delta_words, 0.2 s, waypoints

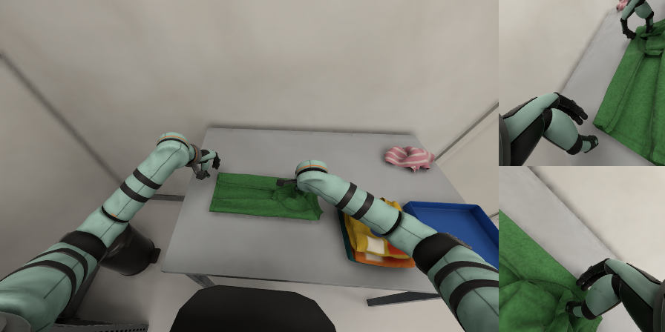R 169 562 382, 0 100 0, 24 0 97, 29, tips 13 18 105, 18 60 105, 3 61 105. L -134 507 404, -1 100 0, -49 0 -87, 30, tips 13 -18 104, 17 -61 106, 4 -60 105. Base. Camera 592, -1 77 64, 100 1 0

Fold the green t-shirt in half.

R right 1 up 3 away 11 ccw 2 open 1t500500500i500501500m500501500 L right 0 open 1t500500500i500500500m500500500
